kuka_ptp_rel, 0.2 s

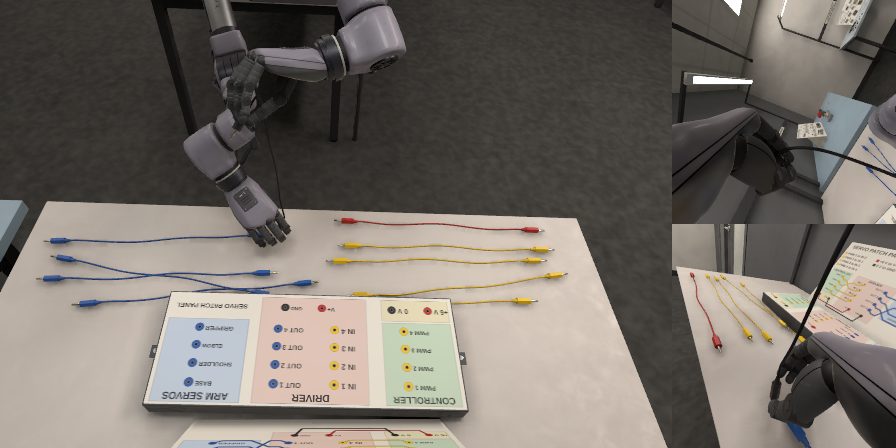R joints 46 -17 64 19 -82 -19, 657 -2 42, -16 27 -95, 81 58 3, 32, tips 15 23 124, 23 70 125, 5 70 125, -13 70 122, -33 71 110. L joints 72 -9 67 59 -85 -69, 711 -25 388, 51 -53 -68, 16 84 -52, 5, tips 15 -35 124, 21 -55 125, 5 -55 125, -11 -49 122, -29 -51 110. Torso joints 354. Base. Camera 1261 97 839, -61 3 -79, -1 100 4

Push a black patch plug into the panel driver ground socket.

R: PTP_REL {A1 -0.55, A2 -0.66, A3 0.78, A4 -0.70, A5 -0.20, A6 0.21}
R: GRIP(28.3)
R: SET_thumb({thumb_x 0.1, thumb_y 3.0, thumb_z 0.0})
R: SET_ring({ring_x 0.4, ring_y -3.9, ring_z 0.0})
R: SET_little({little_x 0.4, little_y -3.9, little_z 0.0})
L: GRIP(0.0)
